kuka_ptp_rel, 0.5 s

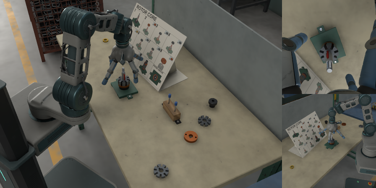R joints 82 -86 11 113 -2 55 -77, 426 -132 104, 1 2 -100, 12 99 2, 141, tips 0 -80 158, 124 0 138, 0 80 158, -124 0 138. Torso joints 595. Base. Camera -470 -881 1024, 60 43 -67, 58 -81 0

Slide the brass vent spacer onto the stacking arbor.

PTP_REL {A1 -9.23, A2 1.45, A3 -2.42, A4 -8.66, A5 0.14, A6 11.11, A7 6.27}
GRIP(99.1)
SET_thumb({thumb_x 0.0, thumb_y 18.8, thumb_z -0.2})
SET_middle({middle_x 0.0, middle_y -17.1, middle_z 0.0})
